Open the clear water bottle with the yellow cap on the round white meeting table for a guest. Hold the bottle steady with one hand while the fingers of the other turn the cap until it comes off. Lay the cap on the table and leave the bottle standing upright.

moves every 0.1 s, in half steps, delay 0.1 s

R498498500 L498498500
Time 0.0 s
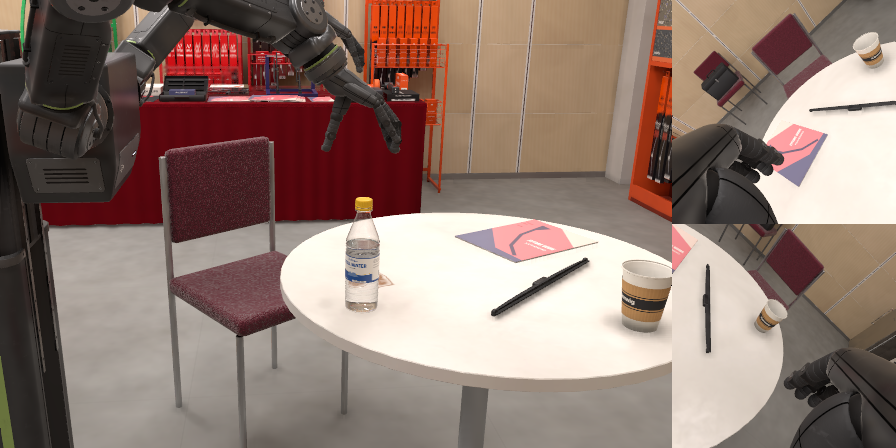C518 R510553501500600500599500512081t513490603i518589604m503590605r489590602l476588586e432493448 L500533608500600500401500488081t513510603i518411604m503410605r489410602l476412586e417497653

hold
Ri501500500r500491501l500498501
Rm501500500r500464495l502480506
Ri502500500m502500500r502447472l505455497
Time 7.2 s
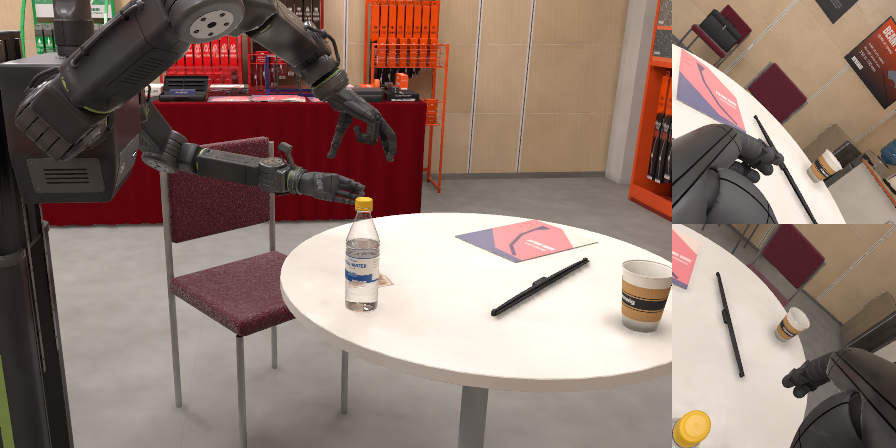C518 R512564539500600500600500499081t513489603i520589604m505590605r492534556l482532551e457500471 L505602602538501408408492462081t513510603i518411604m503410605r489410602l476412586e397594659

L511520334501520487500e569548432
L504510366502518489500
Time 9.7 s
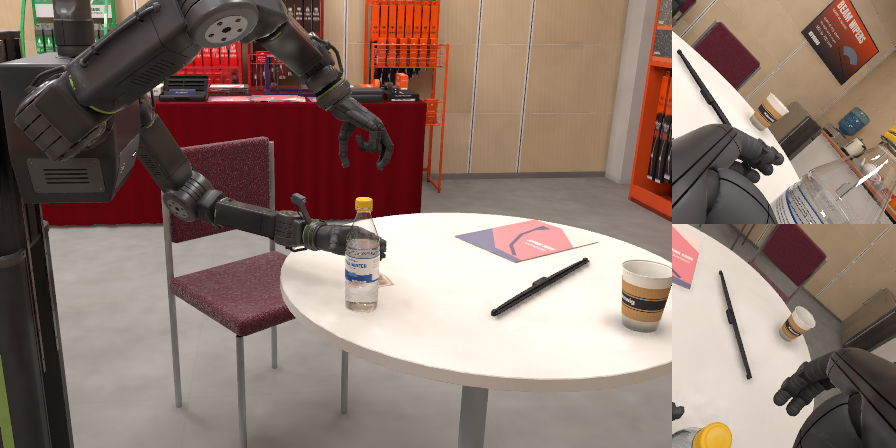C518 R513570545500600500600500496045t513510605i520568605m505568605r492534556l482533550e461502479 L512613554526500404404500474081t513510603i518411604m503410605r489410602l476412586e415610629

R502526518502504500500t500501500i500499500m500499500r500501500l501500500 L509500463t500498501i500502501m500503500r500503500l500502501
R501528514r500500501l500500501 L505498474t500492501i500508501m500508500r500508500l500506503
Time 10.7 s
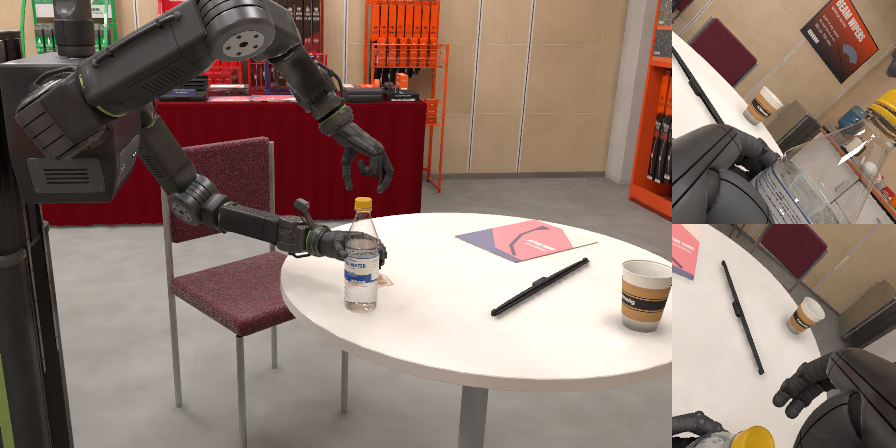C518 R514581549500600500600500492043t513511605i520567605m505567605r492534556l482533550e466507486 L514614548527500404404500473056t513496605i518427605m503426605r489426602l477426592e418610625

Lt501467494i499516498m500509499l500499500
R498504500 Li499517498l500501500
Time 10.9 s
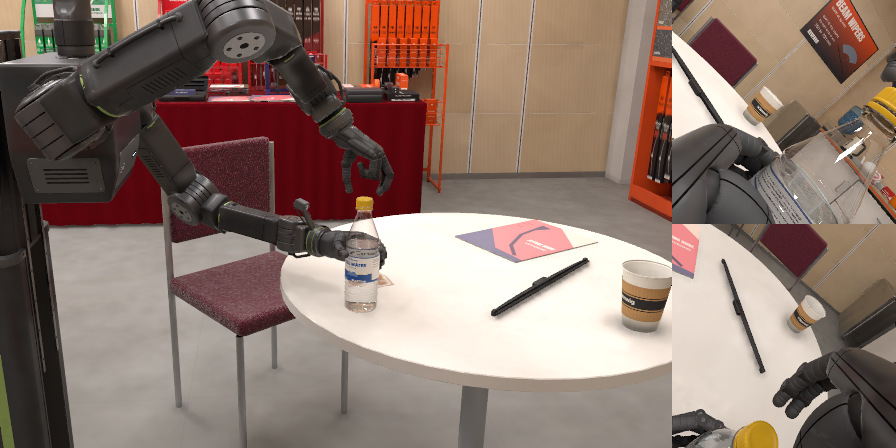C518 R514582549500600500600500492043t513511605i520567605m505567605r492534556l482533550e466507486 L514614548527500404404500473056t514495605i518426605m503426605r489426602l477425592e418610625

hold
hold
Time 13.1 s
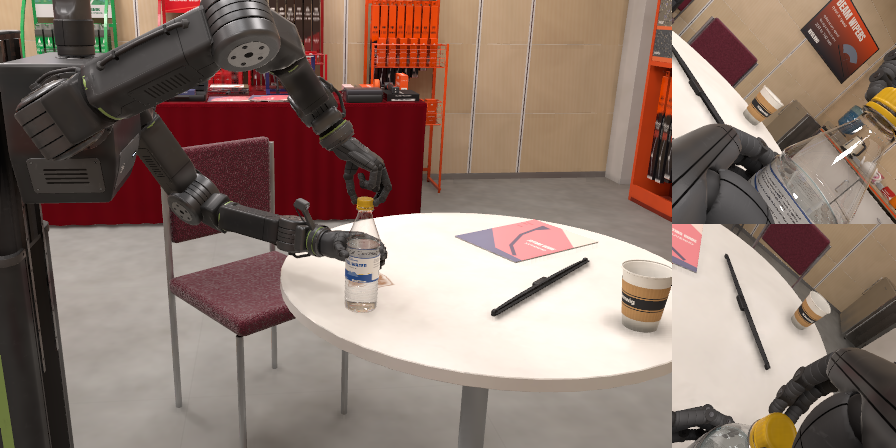C518 R514587550499600500600501492023t514522604i520557605m505559605r492534554l482533549e468510487 L514614548527500404404500473056t513494605i517426605m503426605r490426602l478426591e418610625

R498498498500472498500t501521493m500487496r500500498l501500498
R498498498500454500500t501523492i499488497m501486496r500500498l500500498e496504464
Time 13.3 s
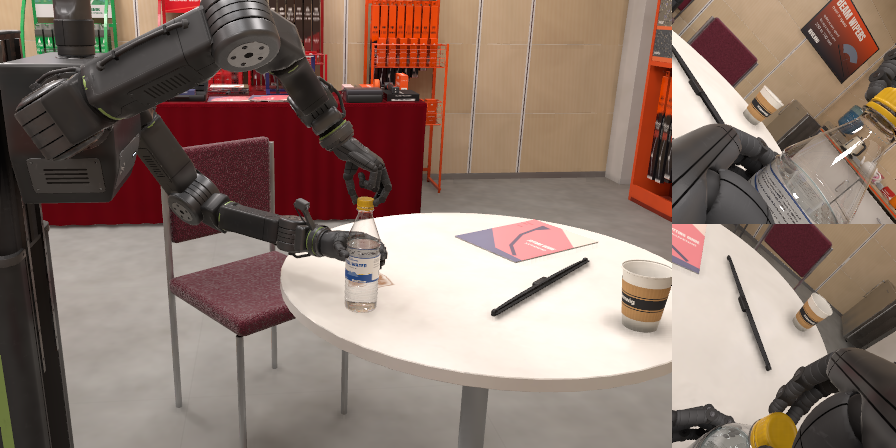C518 R514587550500600500600500498023t515522604i520557605m504559605r492534552l483533547e467510485 L514613548527500404404500473056t513494605i517426605m503426605r490426602l478426591e418610625

R498498500500440500500t500526490i498486496m500485495r500500498l500500498e499520447
R498498500500424500500t498530488i498485495m500485494r500500498l500500498
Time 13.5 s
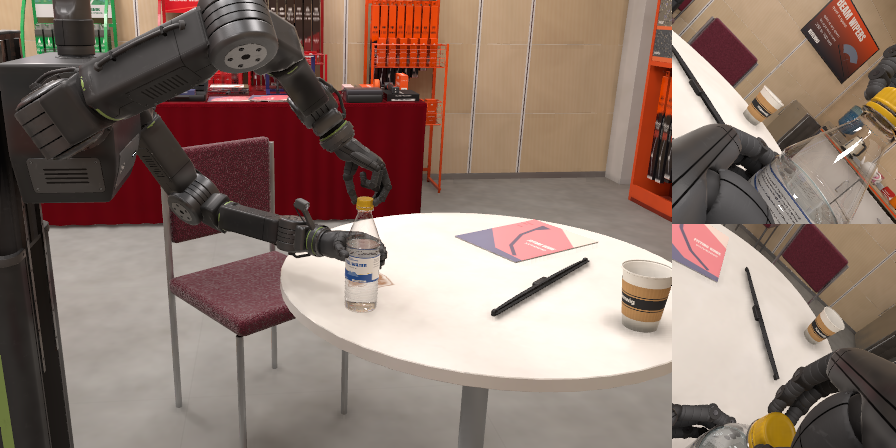C518 R514587550500600499599500514023t518522604i520557605m505557605r492534551l482533546e467511482 L514613548527500404404500473056t513494605i517426605m503426605r490426602l477426591e418610625

R500498498502412500500t497532486i498484494m500485493r500500498
R498500498502400502500t495532486i498483494m500486494r500500498l500501498 Lt498469494i500518499l500503501
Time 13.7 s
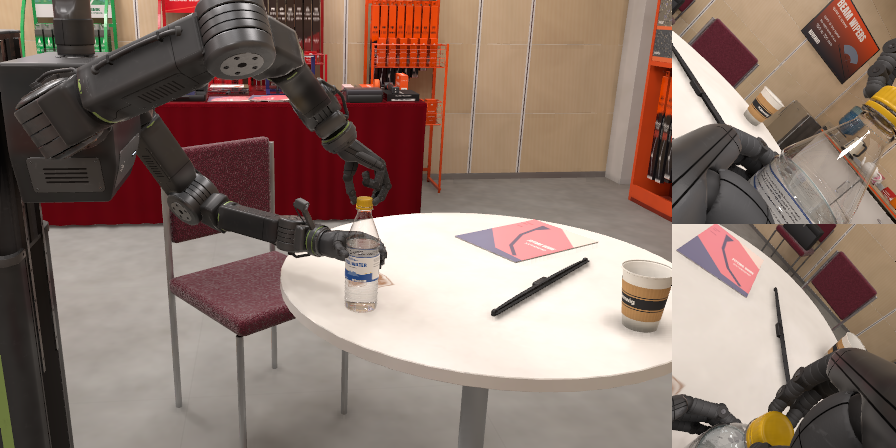C518 R514587550499600499593501538021t520522604i520557605m504556605r492533550l482533545e467513476 L514613548527500404404500473056t513494605i517426605m503426605r490426602l477426591e418610625

R500498498502392500500t493531486i498484495r500501498
R500498500502386500500
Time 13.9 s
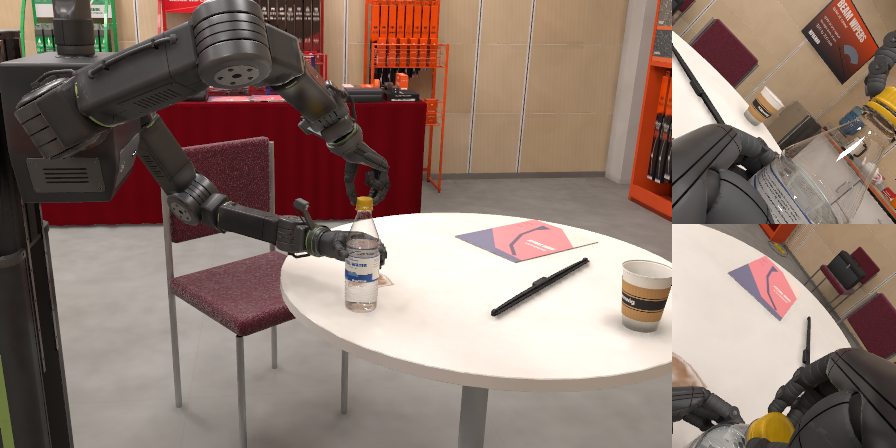C518 R514587549499600499577502564019t522524604i520556605m503556604r492534548l482534544e467516471 L514614548527500404404500473056t513495605i518426605m503426605r490426602l477426592e418610625

R500496500504384499500t489529487m502486494l500501499
R500498500504388499500
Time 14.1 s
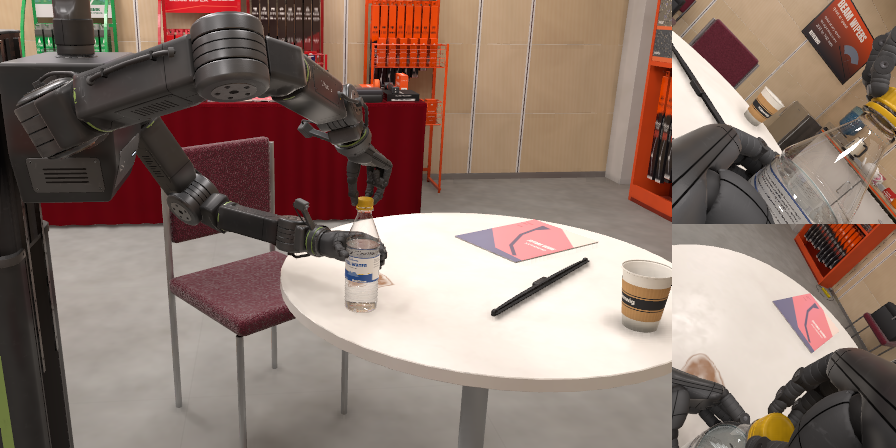C518 R514587549500600498551502586020t519523604i520555605m504557605r492534548l482534543e467523467 L514613548527500404404500473056t513494605i518426605m503426605r490426602l477426592e418610625

R500498500504396501500
R498500500504414501500t495531487i498487496r500501499
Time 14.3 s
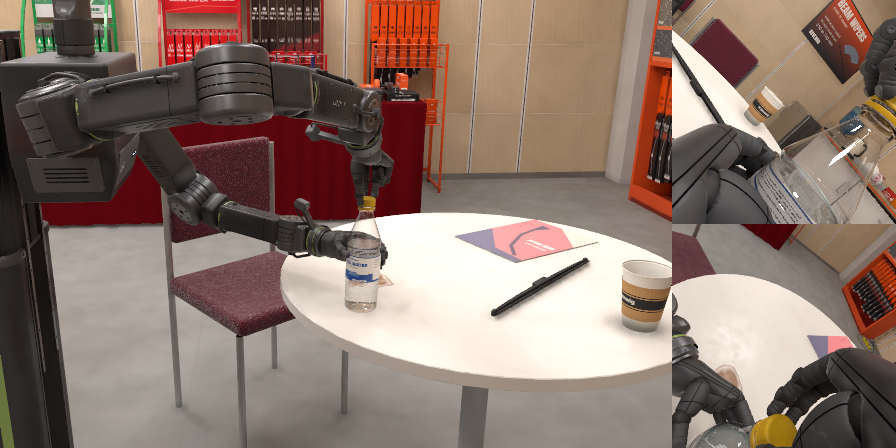C518 R515587549500600499522501597022t513522604i521554605m505559605r492534548l482535543e469531467 L514614548527500404404500473056t514494604i518425605m503425605r490425602l477426592e418610625

R498500502502432502500
R497500503502458500500
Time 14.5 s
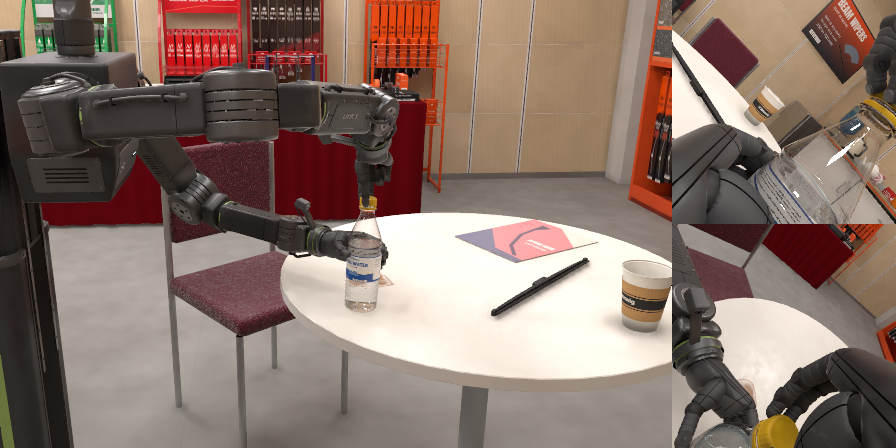C518 R515587549500600500500500600022t510522604i521553605m506559605r492535547l482535543e471536468 L514614548527500404404500473055t514493604i518425605m503425605r490425602l477426592e418610625

Rt502531486i497490496m499482492r499501500
R498500500
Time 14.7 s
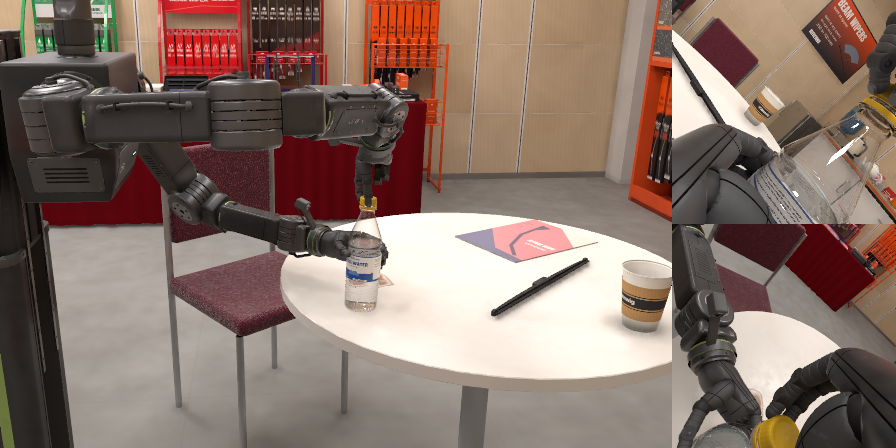C518 R514587549501600501492499600021t508522604i521553604m506559605r492535547l482535543e471537469 L514613548527500404404500473055t514493604i518425605m503425605r490425602l477426592e418610625

R498500500498498502500
Rt504531487 Lt496471494i500520498m501511499
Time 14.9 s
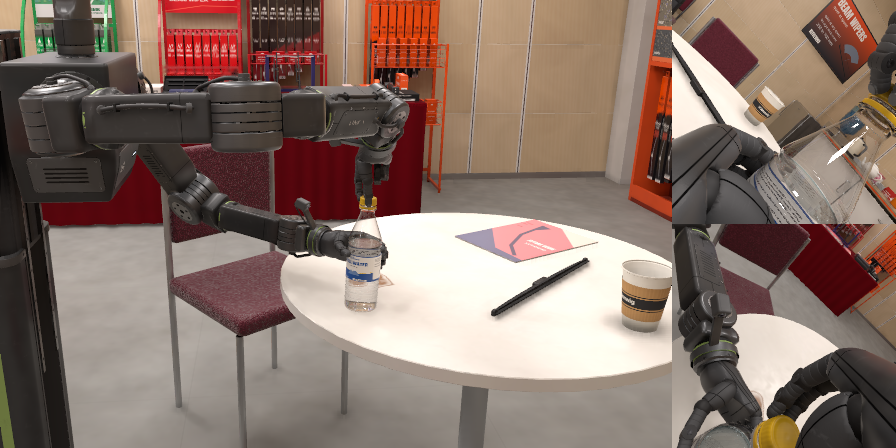C518 R514587549500600501491499600022t509522604i520554604m506560605r491536547l482535543e471537470 L514613548527500404404500473055t514493604i518425605m503425605r490425602l477426592e418610625

hold
hold
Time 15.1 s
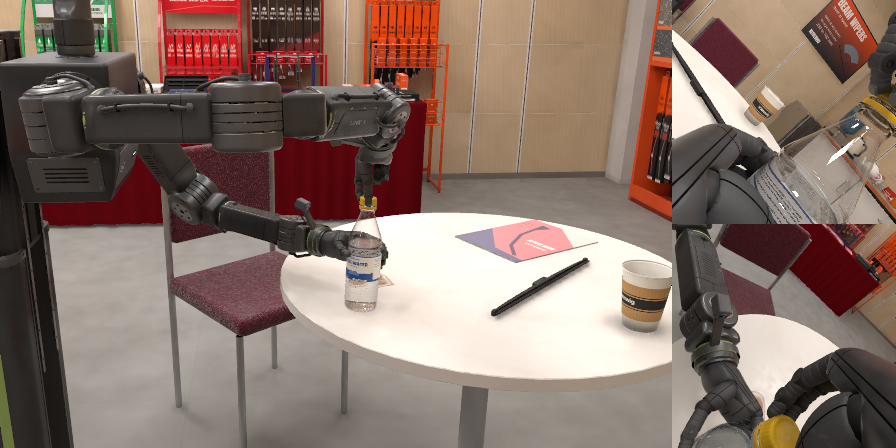C518 R514587549500600500491500600022t509522604i520554604m506560605r491536547l482535543e471537470 L514614548527500404404500473055t514493604i518425605m503425605r490425602l477426592e418610625

Rt500506498i500498499m500497499r500500501l500500501
Rt500496500i503503500m500504500 Lt495471494
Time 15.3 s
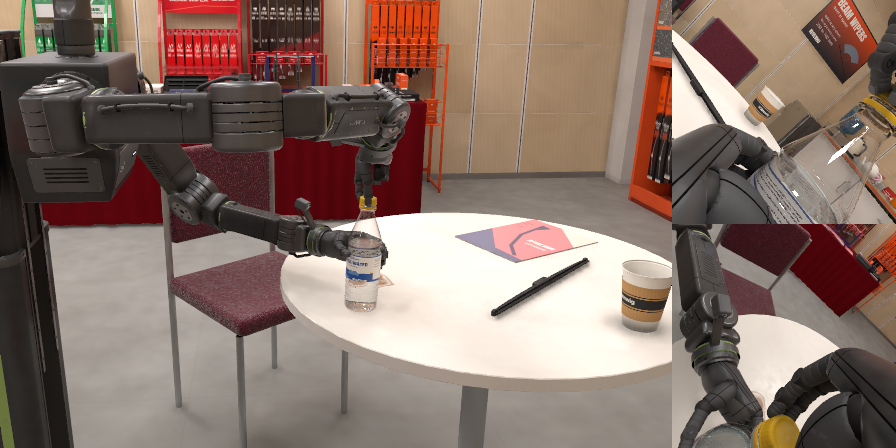C518 R514587549500600500491500600023t509522604i520554604m506560605r491536547l482535543e471537470 L514614548527500404404500473055t514493604i518425605m503425605r490425602l477426592e418610625

Rt501496500i503503500m499504500r500499502l500499502
Rt503498500i500504500m497503500r500499502
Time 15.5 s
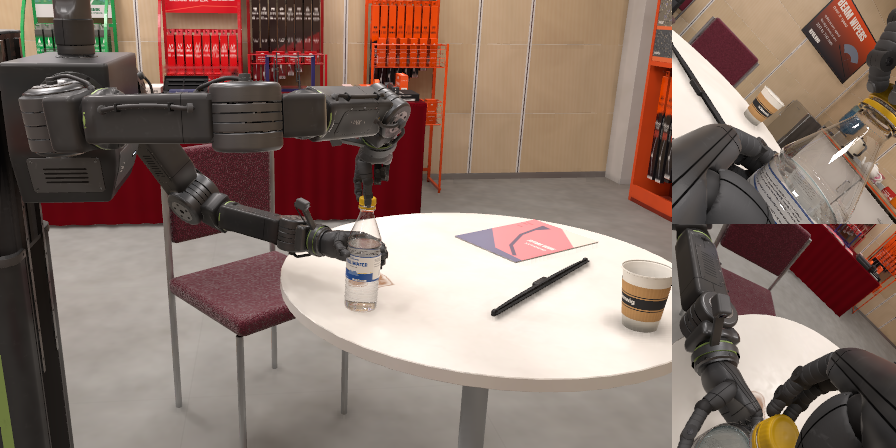C518 R514587549500600500491500600029t510518604i523557604m506563605r491535548l481534544e471538470 L514613548527500404404500473055t513494604i518426605m503426605r490425602l477426592e418610625

Rt506501500i496504500m494501500
R498500500500500500500t507503500i494504500m493499500r500500502l501500501
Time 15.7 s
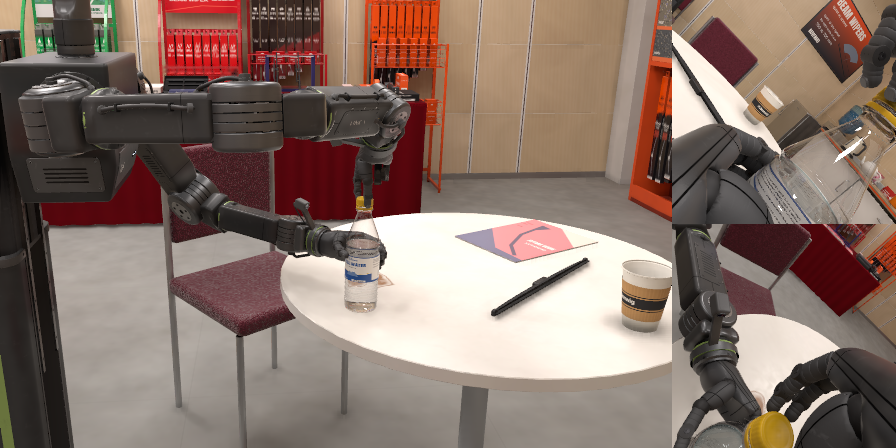C518 R514587549500600500491500600031t513517604i521559604m503564605r491535550l481534545e471538470 L514613548527500404404500473056t512495604i518427605m504426605r490426602l477426592e418610625

Rt505504500i495502500m495498500 Lt497468495i500517499m501509499
Rt501508499i496498500m498495500l501500501
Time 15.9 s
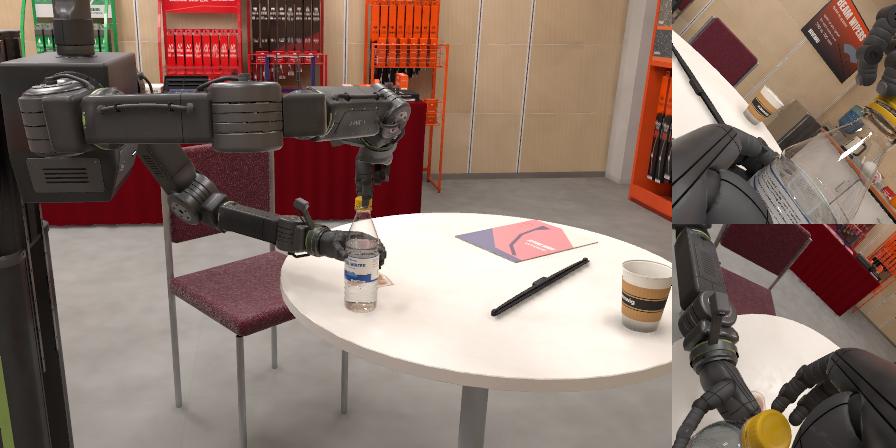C518 R515587549500600500491500600031t516518604i517561604m498563605r491535551l482534546e471538470 L514613548527500404404500473056t512495604i518427605m504427605r490426602l477426592e418610625

Rt498514498i497493499m502491499
Rt496517496i498490498m503489497l500500501
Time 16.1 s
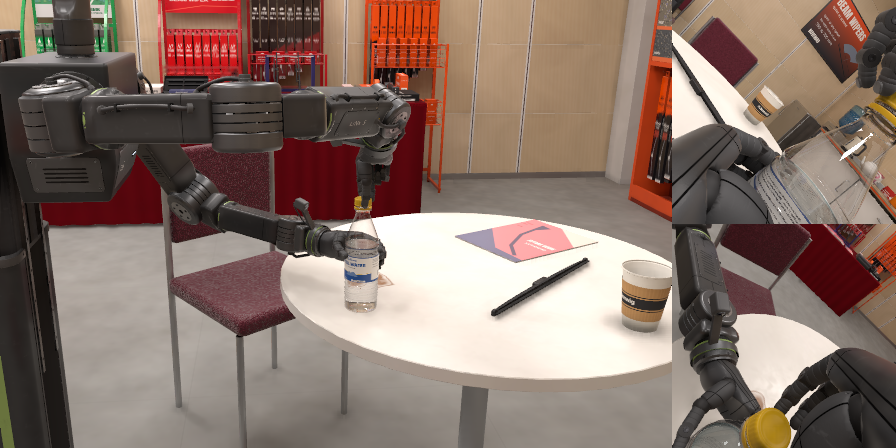C518 R515587549500600500491500600026t515520604i515560604m499558605r491535551l482534546e471538470 L514613548527500404404500473056t512495604i518427605m504427605r490426602l477426592e418610625

Rt494514497i500489498m503492498r500500501
Rm502496499
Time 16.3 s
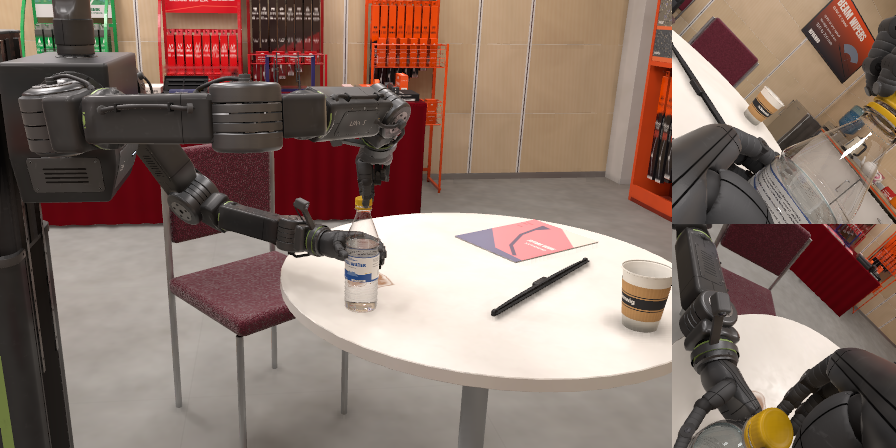C518 R514587549500600500491500600023t513521604i514559604m500554604r491535552l482534547e471538470 L514613548527500404404500473056t512495605i518427605m504427605r490426602l477426592e418610625

Rt496513496i503488498m503497499 Lt498468494m500508499
Rt496514496m503497499
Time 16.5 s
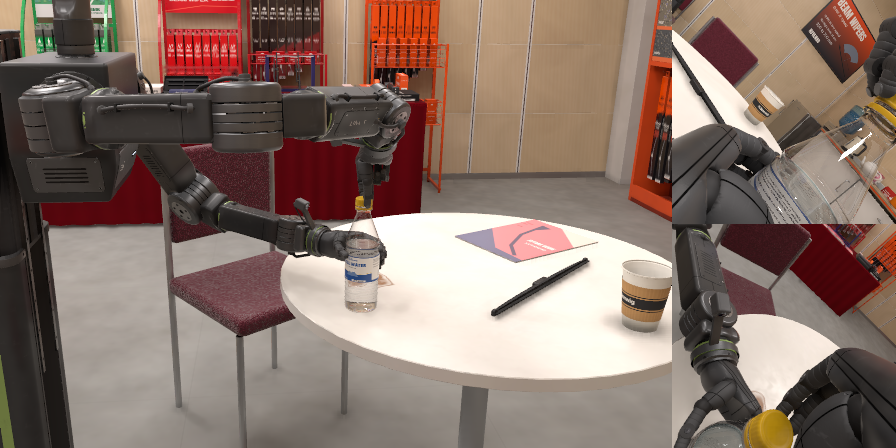C518 R514587549500600500491500600023t510520604i515558605m502554604r491535552l482534547e471538470 L514614548527500404404500473056t512495605i518427605m504427605r490426602l477426592e418610625

Rt496515496i503488498m504497499
Rt497516496i503488498m504497499
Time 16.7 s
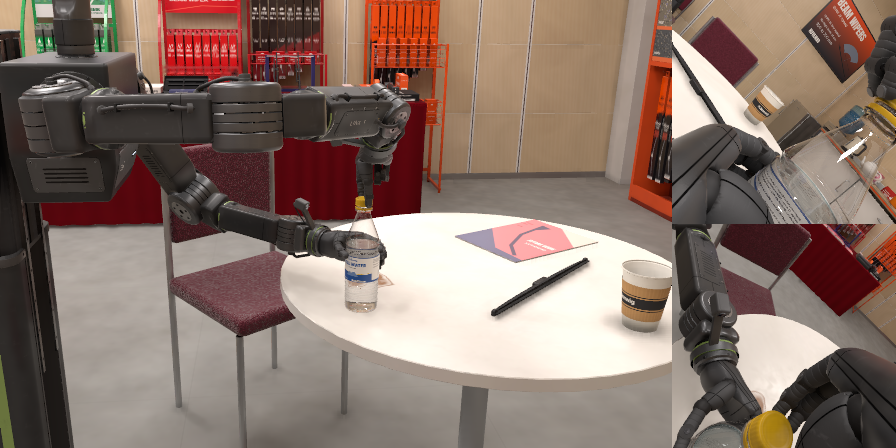C518 R514587549500600500491500600023t507520604i518557605m504554604r491535552l482534547e471538470 L514614548527500404404500473056t512495605i518427605m504426605r490426602l477426592e418610625

Rt497516496i502487497m504496498
Rt498517496i500487497m504496498 Lt499468494
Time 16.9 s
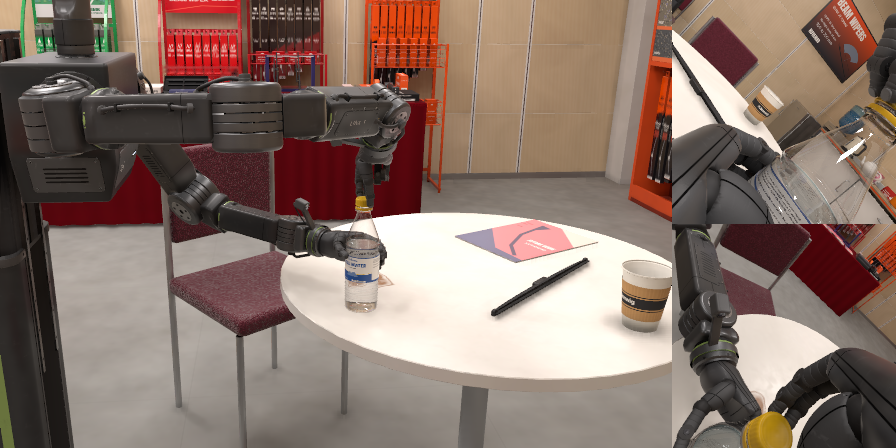C518 R514587549500600500491500600022t504521604i521555605m507555604r491535552l482534547e471538470 L514614548527500404404500473056t512495604i518427605m504426605r490426602l477426592e418610625

Ri499487497
Rt501501500i502495499m503505501
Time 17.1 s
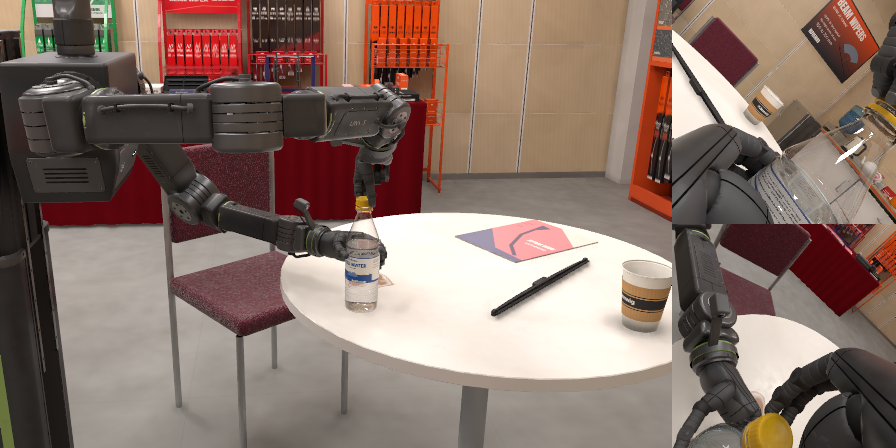C518 R514587549500600500491500600020t500522603i523553605m510555604r491535552l482534547e471538470 L514614548527500404404500473056t512495605i518427605m504426605r490426602l477426592e418610625

Rt501497500i504498499m502507501
Rt502496500i503499499m502507501
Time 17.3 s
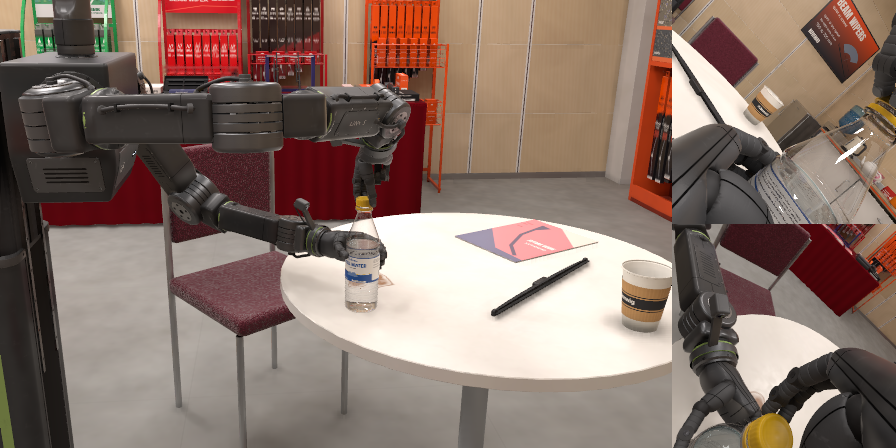C518 R514587549500600500491500600024t501520604i526553605m511559605r491535552l482534547e471538470 L514614548527500404404500473056t512495604i518427605m504426605r490426602l477426592e418610625

Rt504498500i500502499m498505500
R498498500t509499500i495506499m492503500
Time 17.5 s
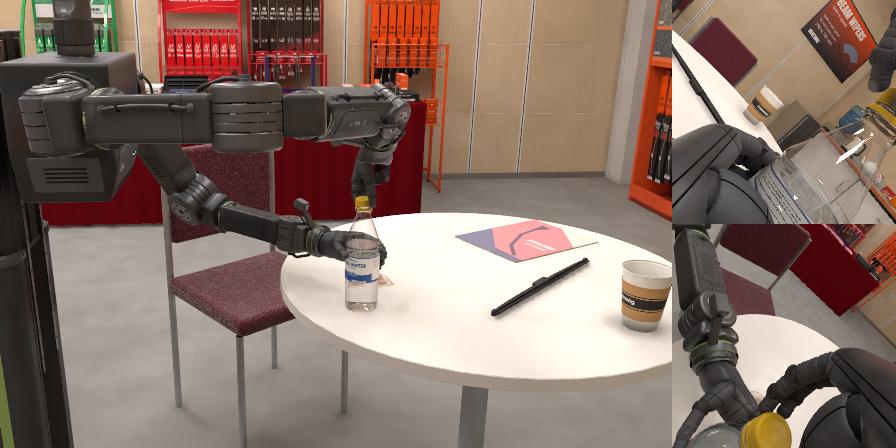C518 R515587549500600500491500600027t503518603i527553604m511563605r491535552l482534547e471538470 L514614548527500404404500473056t512495604i518427605m504426605r490426602l478426592e418610625

Rt513501500i491508500m488500500 Lt500468494m500509499
Rt513503500i491507500m489498500
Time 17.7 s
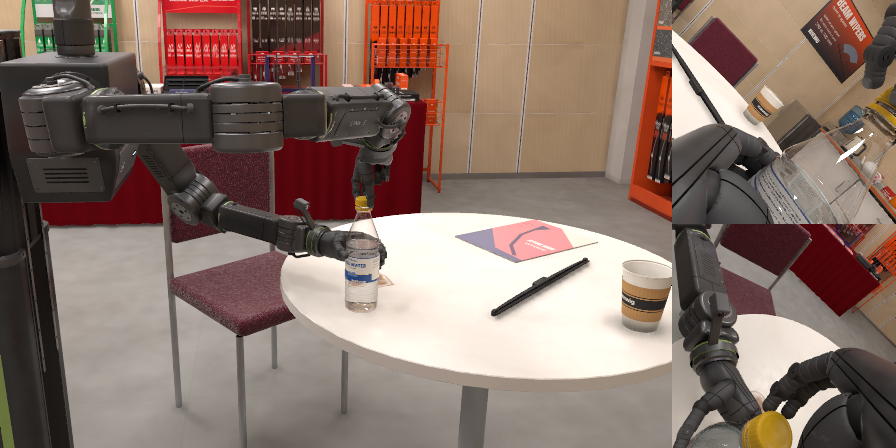C518 R515587549500600500491500600031t510517604i522558604m504564605r491535552l482534547e471538470 L514614548527500404404500473056t512495604i518427605m504426605r490426602l478426592e418610625

Rt507506500i493501500m494496500
Rt501512499i496495500m499492499
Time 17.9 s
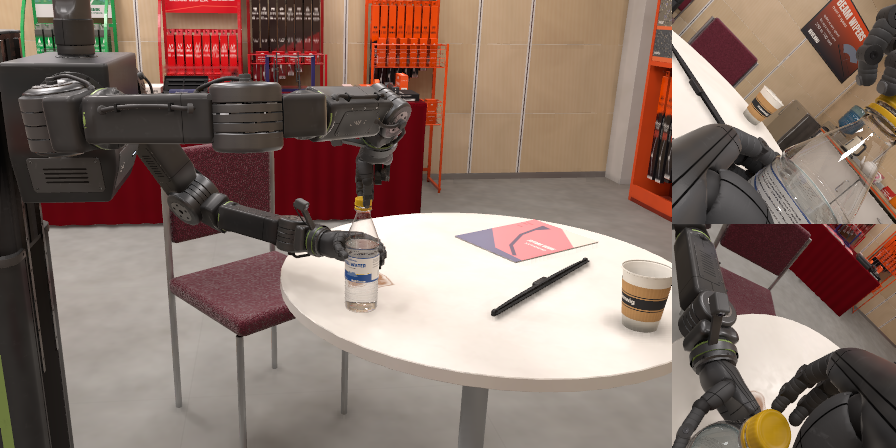C518 R515587549500600500491500600031t515518604i517561604m498562605r491535552l482534547e471538470 L514614548527500404404500473056t512495604i518427606m504427605r490426602l478426592e418610625

Rt498516497i497490499m503489498
Rt495514497i499489498m503491498
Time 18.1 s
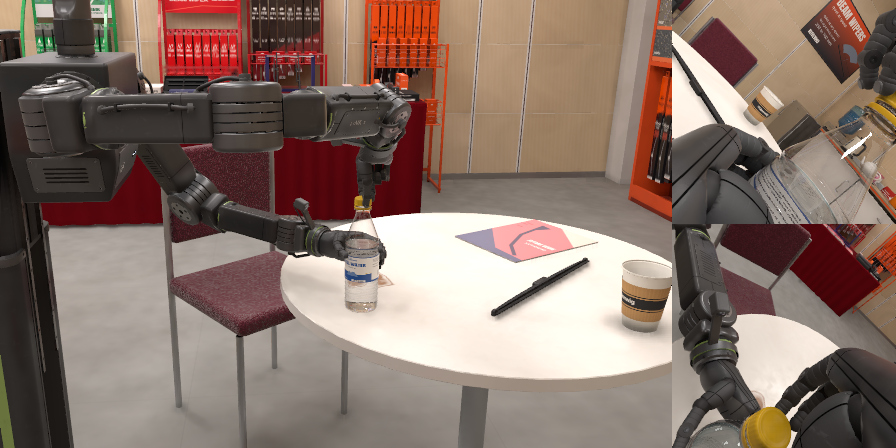C518 R515587549500600500491500600024t513521604i514560605m499556604r491535552l482534547e471538470 L514613548527500404404500473056t512495604i518427606m504427605r490426602l477426592e418610625

hold
Rt497513497i502489498m502497499
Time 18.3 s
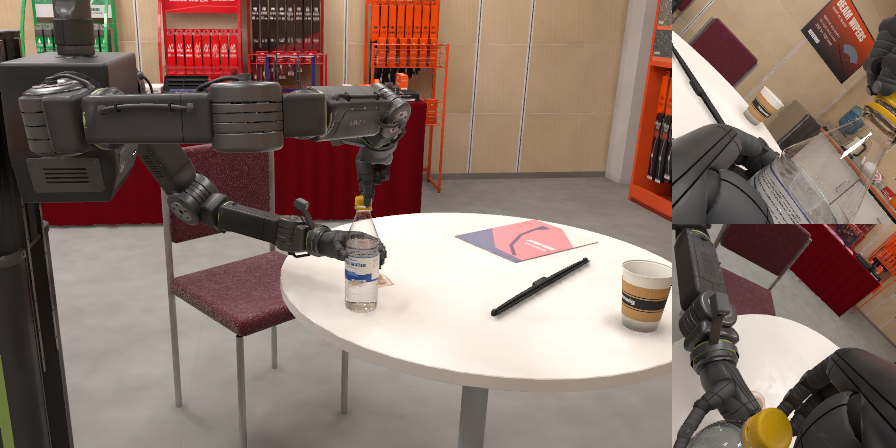C518 R515587549500600500491500600022t510521604i514559605m500553604r491535552l482534547e471538470 L514614548527500404404500473056t512495604i518427605m504426605r490426602l477426592e418610625

Rt497514496i503489497m503498499 Lt501468494i499517498r499504500
Rt497514496i504488497m504498499
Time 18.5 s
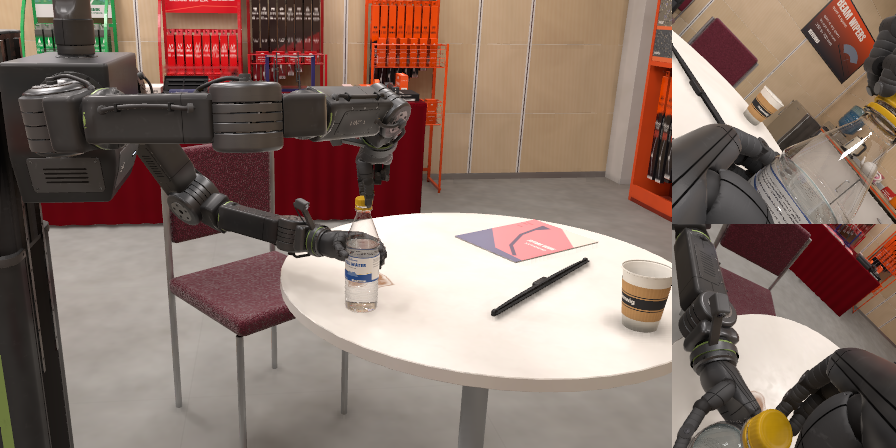C518 R515587549500600500491500600022t508521604i515558605m502554604r491535552l482534547e471538470 L514614548527500404404500473056t513495604i518427605m504426605r490426602l477426592e418610625

Rt498515496i503488497m505497499
Rt499515496i502487497
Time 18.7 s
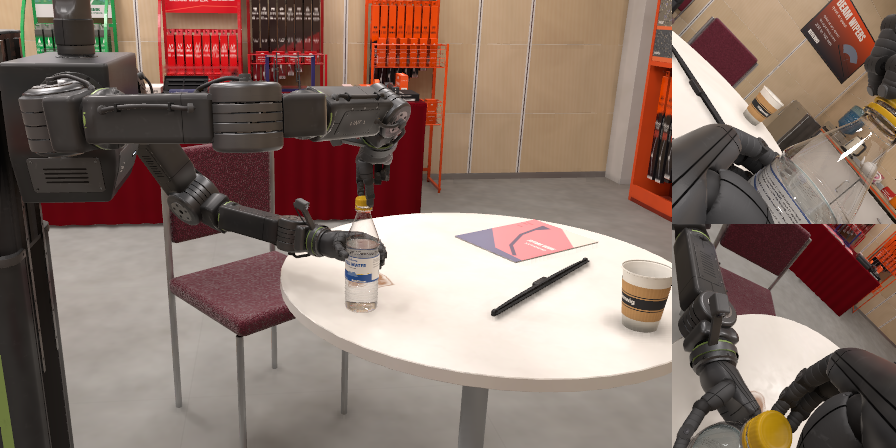C518 R515587549500600500491500600021t504521604i519556605m505554604r491535552l482534547e471538470 L514614548527500404404500473056t513495604i518427605m504426605r489426602l477426592e418610625

Rt499515497i501487498m504496499
Rt500516497i500487498
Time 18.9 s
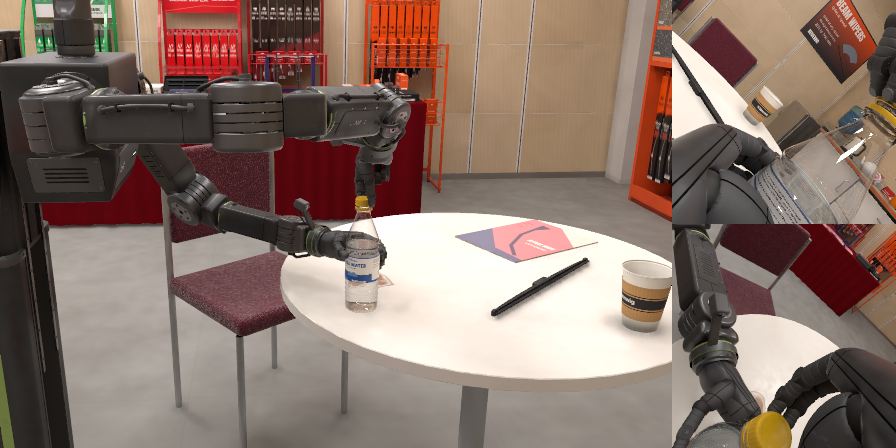C518 R514587549500600500491500600020t502522603i522554605m508555604r491535552l482534547e471538470 L514614548527500404404500473056t513495604i518427605m504426605r489426602l477426592e418610625

Rt501501501i501495500m503504501
Rt502497501i503497499m503507501
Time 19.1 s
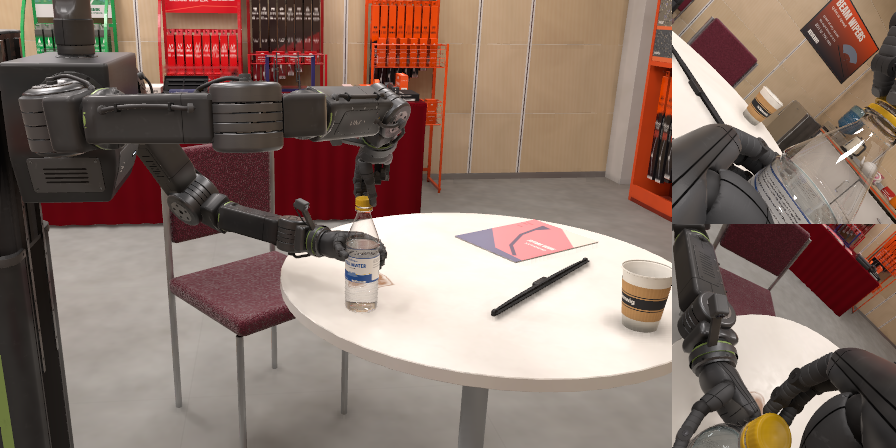C518 R514587550500600500491500600019t500522603i524553606m510556605r491535552l482534547e471538470 L514614548527500404404500473056t513495604i518427605m504426605r489426602l477426592e418610625

Rt502496500i504498498m502508500
Rt503497500i502500499m500506500
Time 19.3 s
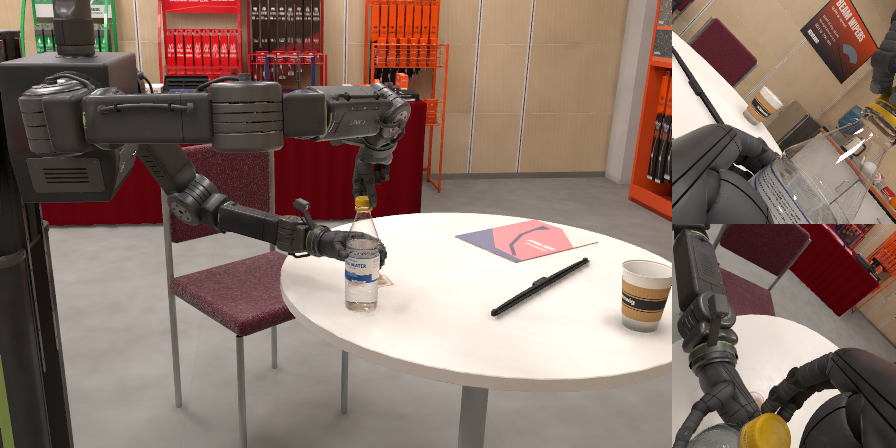C518 R515587550500600500491500600024t501520604i527552605m512561605r491535552l482534547e471538470 L514614548527500404404500473056t512495604i518427605m504427605r489426602l477426592e418610625

Rt508498500i497504500m495503500
Rt512500500i492508500m489501500
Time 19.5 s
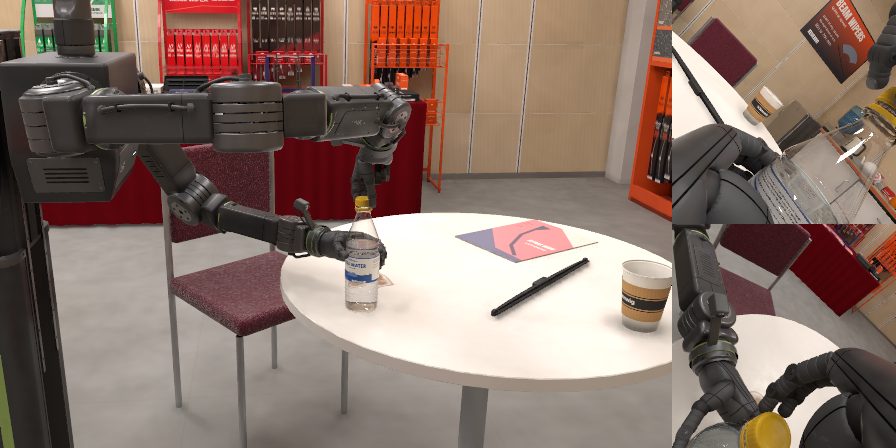C518 R515587549500600500491500600028t504518604i527554605m510564605r491535552l482534547e471538470 L514614548527500404404500473056t513495604i518427605m504427605r489426602l477426592e418610625

Rt513502500i490508500m488499500
Rt509505500i492504500m492497500
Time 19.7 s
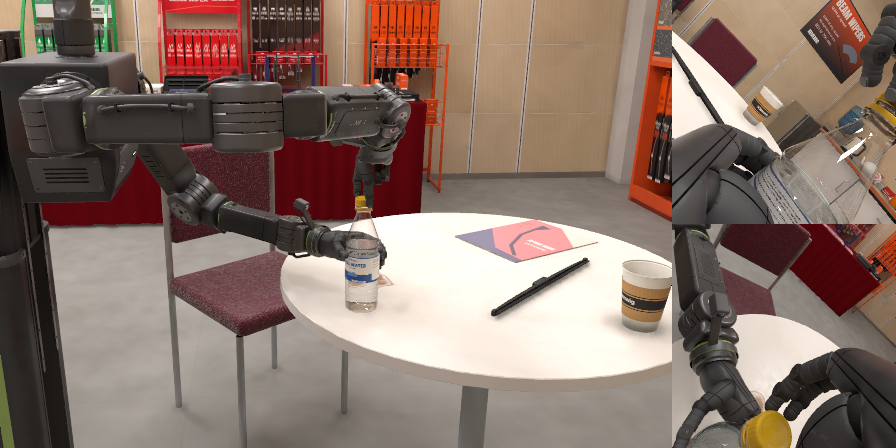C518 R515587549500600500491500600032t512518604i520560605m501564605r491535552l482534547e471538470 L514613548527500404404500473056t513495604i518427605m504427605r489426602l477426592e418610625

Rt504509499i495497499m498493499
Rt499515497i497491498m502490498
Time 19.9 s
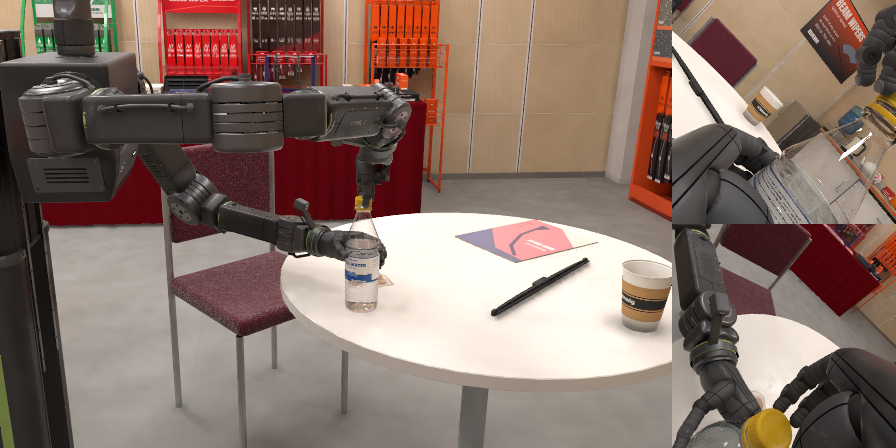C518 R515587549500600500491500600028t515520604i516560605m498561605r491535552l482534547e471538470 L514613548527500404404500473056t513495604i518427605m504427605r489426602l477426592e418610625

Rt498517496i498490498m503489498
Rt495513497i500489498m502494499
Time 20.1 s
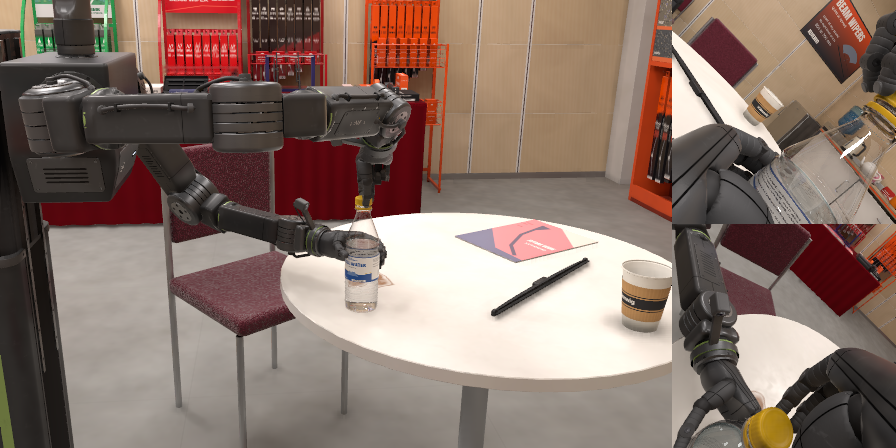C518 R515587549500600500491500600023t513521604i514560604m500554604r491535552l482534547e471538470 L514613548527500404404500473055t513495604i518427605m504426605r489426602l477426592e418610625

Rm502497499
Rt496513497i503488498m503497499
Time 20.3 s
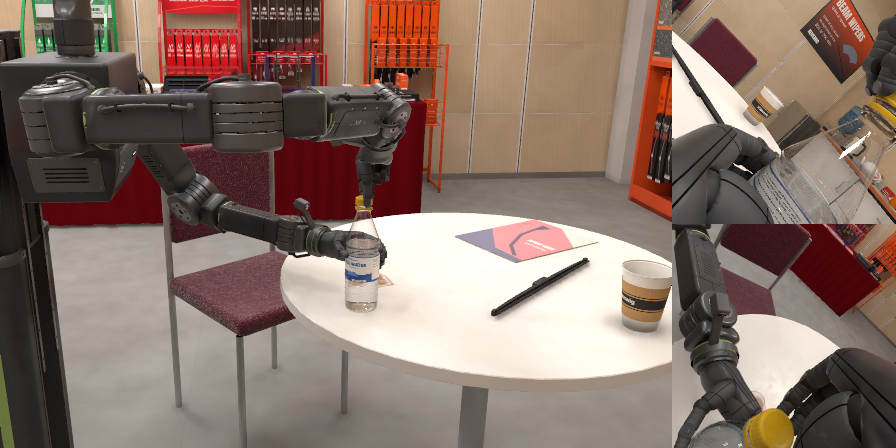C518 R514587549500600500491500600023t510520604i514559605m501554604r491535552l482534547e471538470 L514613548527500404404500473055t513495604i518427605m504426605r489426602l477426592e418610625

Rt497514496m504497499
Rt497515496i503488498m504497499
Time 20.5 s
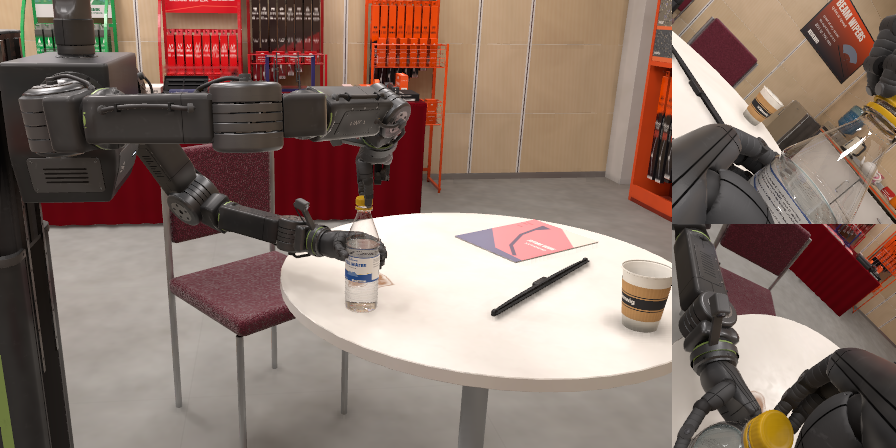C518 R514587549500600500491500600023t508520604i517557605m503554604r491535552l482534547e471538470 L514614548527500404404500473056t513495604i518427605m504426605r489426602l477426592e418610625

Rt497516496i502487497m504497498
Rt498516496i502487497m504496498 Lt502468494r501504499
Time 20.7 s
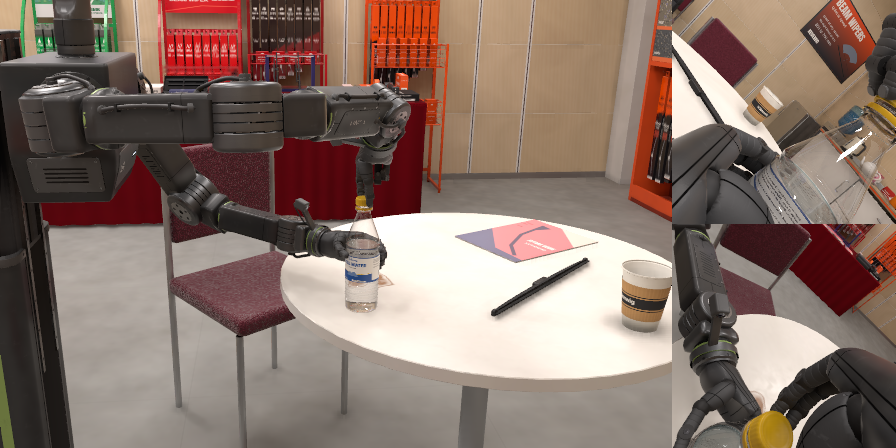C518 R514587549500600500491500600022t505520604i520556605m506555604r491535552l482534547e471538470 L514614548527500404404500473056t513495604i518427605m504426605r489426602l477426592e418610625

Rt499517496i500487497
Ri499487497
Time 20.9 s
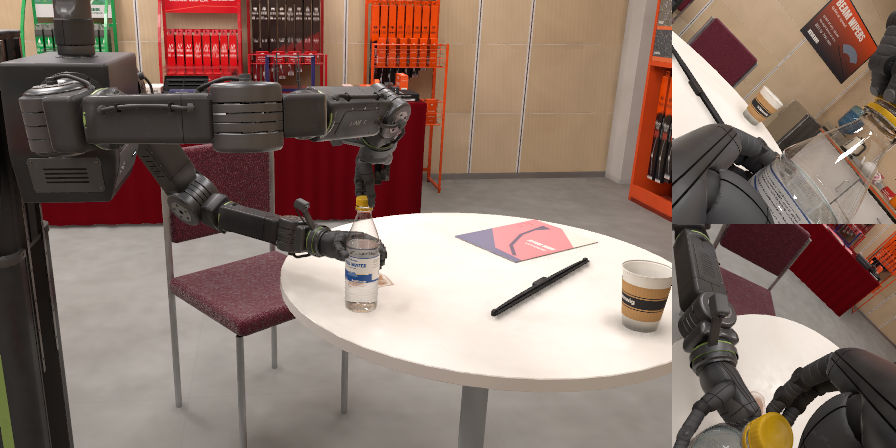C518 R514587549500600500491500600020t502521603i522554605m509555604r491535552l482534547e471538470 L514614548527500404404500473056t513495604i518427605m504426605r490426602l477426592e418610625

Rt501500500i502496499m503505501
Rt501497500i504498499m503508501
